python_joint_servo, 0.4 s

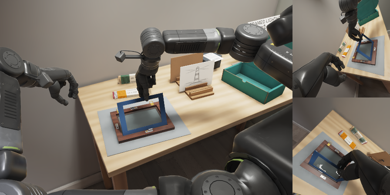R joints 108 0 -91 69 85 -89 78, 525 86 127, -35 7 -93, 92 -15 -36, 0, tips 15 41 124, 24 53 125, 6 53 125, -10 43 56, -22 41 51. L joints 92 62 -59 78 113 -79 -40, 551 344 209, 10 -15 -98, -54 82 -18, 17, tips 15 -31 124, 23 -63 125, 6 -62 125, -10 -40 66, -22 -39 60. Torso joints 211. Base. Camera -43 396 608, 70 -39 -60, -50 -87 -2
right.servo_j([1.889, 0.007, -1.585, 1.209, 1.488, -1.555, 1.368])
right.gripper.move(0.000)
right.move_thumb(0.015, 0.041, 0.124)
right.move_index(0.024, 0.053, 0.125)
right.move_middle(0.006, 0.053, 0.125)
right.move_ring(-0.010, 0.043, 0.056)
right.move_little(-0.022, 0.041, 0.051)
left.servo_j([1.607, 1.090, -1.037, 1.355, 1.969, -1.377, -0.700])
left.gripper.move(0.017)
left.move_thumb(0.015, -0.031, 0.124)
left.move_index(0.023, -0.063, 0.125)
left.move_middle(0.006, -0.062, 0.125)
left.move_ring(-0.010, -0.040, 0.066)
left.move_little(-0.022, -0.039, 0.060)
torso.move(0.211)
base.move(0.000, 0.000, 0.000)

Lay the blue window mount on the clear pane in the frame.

right.servo_j([1.883, 0.018, -1.585, 1.234, 1.485, -1.554, 1.405])
right.move_thumb(0.015, 0.051, 0.121)
right.move_index(0.022, 0.048, 0.123)
right.move_middle(0.006, 0.048, 0.123)
right.move_little(-0.021, 0.041, 0.052)
left.move_little(-0.021, -0.039, 0.060)
